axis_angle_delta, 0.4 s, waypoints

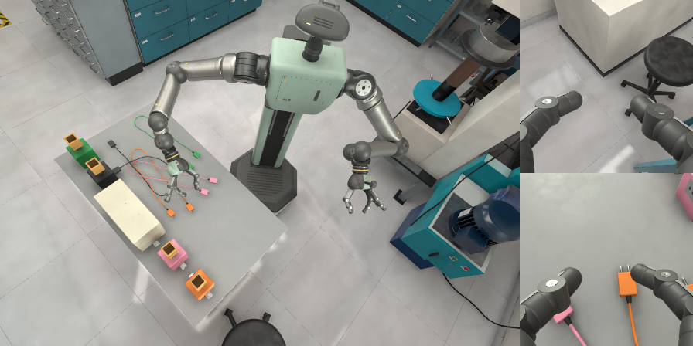R 489 -421 109, 64 52 -56, 65 -76 4, 40, tips 0 -30 145, 23 103 129, 0 28 146, -23 103 129. L 556 265 257, 81 12 -57, 15 -99 1, 39, tips 0 29 145, 23 -98 133, 0 -27 146, -23 -102 129. Base. Camera 951 -244 1220, -46 10 -88, -6 99 14

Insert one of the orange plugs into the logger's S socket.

right position: 2.2 -2.0 -7.6; rotation: -0.66 0.73 -0.16 4.5; gripper: 4.0; thumb: 0.0 0.0 0.0; index: 0.0 0.0 0.0; middle: 0.0 0.0 0.1; ring: 0.0 0.0 0.0
left position: 0.0 0.0 0.0; gripper: 3.9; thumb: 0.0 0.0 0.0; index: 0.0 -0.4 -0.4; middle: 0.0 0.0 0.0; ring: 0.0 0.1 0.0
base: 0.0 0.0 0.0
